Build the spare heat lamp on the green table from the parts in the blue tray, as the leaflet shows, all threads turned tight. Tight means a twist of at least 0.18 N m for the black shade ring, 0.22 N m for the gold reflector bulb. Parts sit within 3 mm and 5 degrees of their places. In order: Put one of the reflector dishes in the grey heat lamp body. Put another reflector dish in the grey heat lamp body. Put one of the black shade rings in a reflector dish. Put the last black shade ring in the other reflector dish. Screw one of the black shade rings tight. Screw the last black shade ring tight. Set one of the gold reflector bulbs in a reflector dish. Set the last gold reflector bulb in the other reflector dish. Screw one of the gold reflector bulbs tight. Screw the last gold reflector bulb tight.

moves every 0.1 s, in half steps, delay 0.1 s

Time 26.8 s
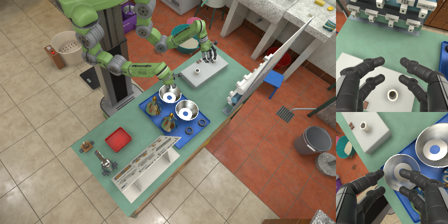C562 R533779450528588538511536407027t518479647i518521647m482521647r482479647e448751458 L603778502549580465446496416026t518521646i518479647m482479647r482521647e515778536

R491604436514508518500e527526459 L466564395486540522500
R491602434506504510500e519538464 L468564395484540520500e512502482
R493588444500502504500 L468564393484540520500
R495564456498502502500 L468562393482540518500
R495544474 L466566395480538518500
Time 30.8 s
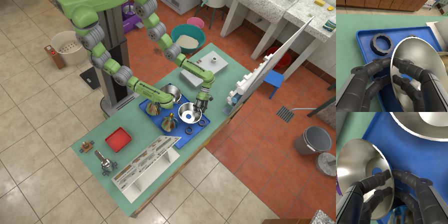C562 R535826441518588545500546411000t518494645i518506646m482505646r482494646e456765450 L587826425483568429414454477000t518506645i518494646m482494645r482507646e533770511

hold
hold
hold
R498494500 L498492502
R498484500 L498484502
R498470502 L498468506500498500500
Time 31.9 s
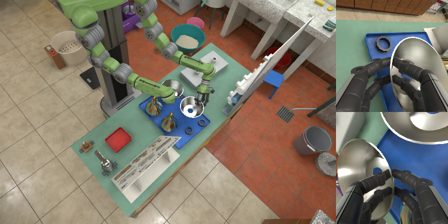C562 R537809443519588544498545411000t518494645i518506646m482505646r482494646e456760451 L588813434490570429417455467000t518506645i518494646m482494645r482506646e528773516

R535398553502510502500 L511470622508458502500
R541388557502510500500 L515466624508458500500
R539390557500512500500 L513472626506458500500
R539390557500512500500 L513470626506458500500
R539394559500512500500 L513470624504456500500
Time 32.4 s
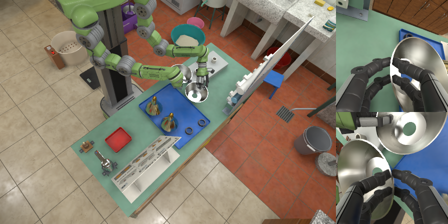C562 R547782458523588542489545411000t518494645i518506646m482505646r482494646e461748456 L593805467516574435436458436000t518506645i518494646m482494645r482506646e514782531

R543400563502514500500 L515470624502456500500
R550412569502518500500 L515472626500456498500
R558422575500520500500e547456531 L515472628498456498500
R568434582500520498500 L515472628496456496500
R574444584502520496500 L515472624496456496500e472508517
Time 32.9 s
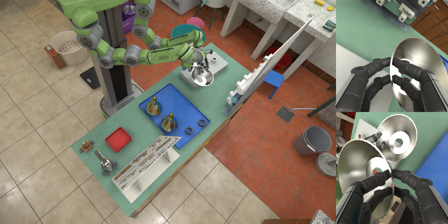C562 R562758476528588538475545414000t518494645i518506646m482505646r482494646e472733463 L598797500542573446465458416000t518506645i518494646m482494645r482506646e503784540

R572454580502520496500 L513472620494458494500e478506516
R562460569500518498500 L512474612494462494500e484504512
R547468553500514498500 L510478590496468496500e490500510
R531478537500510496500 L507484566498476498500e496500506
R514490516 L501490538498486498500e498502504
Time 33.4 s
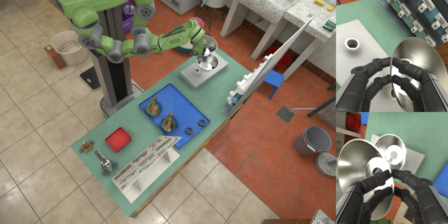C562 R579748494533588534463545419000t518494645i518506646m482505646r482494646e485720472 L602791529560569459493454411000t518506645i518494646m482494645r482506646e497785544

R502496502 L500494518500492498500e500502502
Le500500500
hold
hold
R496500502
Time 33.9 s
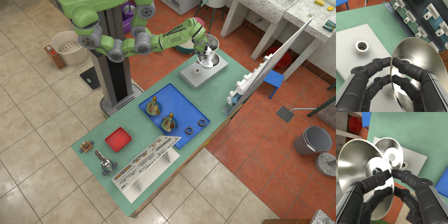C562 R580747495535587533462546420000t518494645i518506646m482505646r482494646e486719474 L603790532563568463497454411000t518506645i518494646m482494645r482506646e497785544

hold
R496498500
hold
R494498498
hold
hold
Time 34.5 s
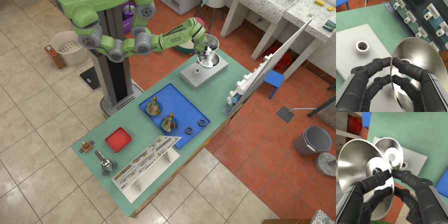C562 R580747495535587533462546420000t518494645i518506646m482505646r482494646e486720474 L603790532563568463497454411000t518506645i518494646m482494645r482506646e497785544

hold
R496512500 L504500512500498500500
R496530500 L513504526500494500500
R496556502 L529510547500490500500
R498580502 L541514565500486500500
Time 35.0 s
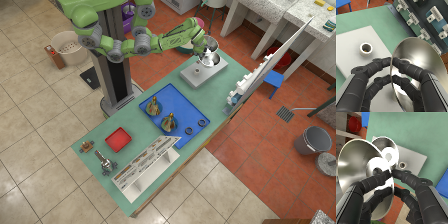C562 R580752495535587533462546420000t518494645i518506646m482505646r482494646e485722474 L605791536564568464499454411000t518506645i518494646m482494645r482506646e498785545

R498606504502500500500 L552518581500480498500
R496620504502500498500 L558524589500478498500
R496628502502500498500 L550530581500480498500
R496624502502500498500 L537534563500484498500
R496612502e492562500 L521532538502490498500e508500506
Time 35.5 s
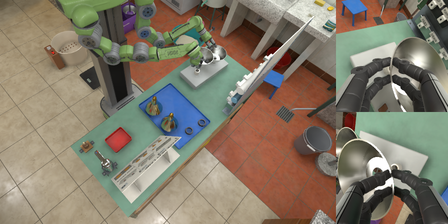C562 R581782496535587534462547420000t518494645i518506646m482505646r482494646e482738474 L619798557569568474513454412000t518506645i518494646m482494645r482506646e507783550

R494596502 L510528520502494498500
R494572502 L502520506
R496550500 L498512502
R498528500
R498514500 L496500500
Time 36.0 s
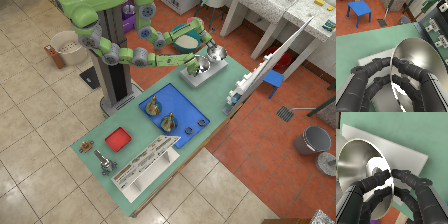C562 R580803496535587535463547420000t518494645i518506646m482505646r482494646e480749474 L622804561570568477516454413000t518506645i518494646m482494645r482506646e508784551

R498504500
Rt501524485m499466476
hold
hold
R496500500502500498500 L498500500
R496504500 L498504500
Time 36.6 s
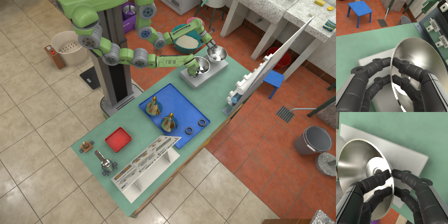C562 R581804496536587535463547420000t519494645i518506646m482505646r482494646e480750474 L622804561570568478516454413000t518506645i518494646m482494645r482506646e508784550

R496508500 L496506500
R496508500 L496508500
R496508500 L496510500
R496508500 L498510500
R496510500 L498512500
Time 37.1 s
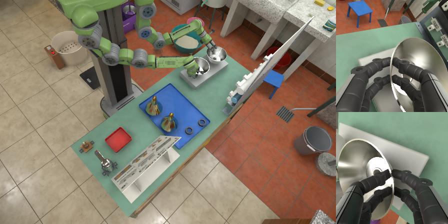C562 R580807497536586535463548421000t519494645i518506646m482505646r482494646e480751474 L622806561570567478516454413000t518506645i518494646m482494645r482506645e507784550

R498510498 L498514498
R498510498 L498508498
R496508500 L496508500
R496508502 L496510500500500500500
R496508500 L496510500
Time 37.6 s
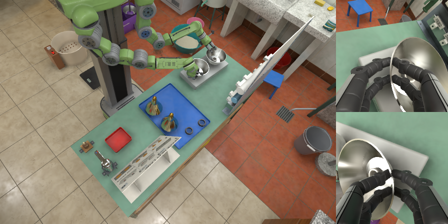C562 R580810496536586535463548421000t519494645i518506646m482505646r482494646e480752473 L622810561570568478516454413000t518506645i518494646m482494645r482506645e507785550

R496510500 L498508500
R496510500 L498508500
R498510500 L498508500
R498510500 L496510500
R496508500 L496508500
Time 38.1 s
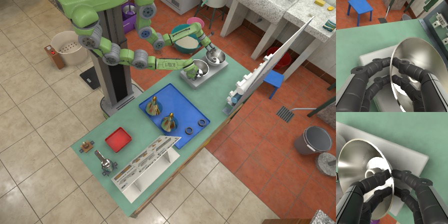C562 R580813496536586535463548421000t519494645i518506646m482505646r482494646e480753474 L622813561570568478516454412000t518506645i518494646m482494645r482506645e506785550

R496504500 L496504500
hold
hold
Rt500522487i500468478m500469480r500532479 Lt500478487i500532478m500531479r500468478
R496498500500502500500t500510495i500484492m500485493r500516492 L498498500502500500500t500490495i500516492m500515492r500484492
Rt500499500i500500501m500499500r500500501 Lt500501500i500500501m500500501r500500501
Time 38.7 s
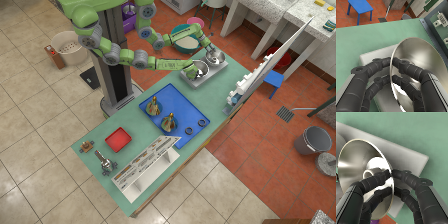C562 R580814496536586535463548421000t518494645i518506646m482506646r482493646e480753474 L622814561570568478516455412000t518506645i518494646m482494645r482506646e506786550

R496496500500498498500i500501500m500501500r500499500 L496496500500500500500i500499500m500499500r500501500
R494494498t500499500i500501500m500501500r500499500 L492494500t500501500i500499500m500499500r500501500
R492486494500500500500t500499499i500502499m500502499r500499499 L488490502t500501499i500498499m500499499r500501499
R486472490t500497499i500503499m500503499r500497499 L476476507t500503499i500497499m500497499r500503499
R480458484t500489500i500511500m500511500r500490499 L464462509t500511500i500488499m500489500r500511499
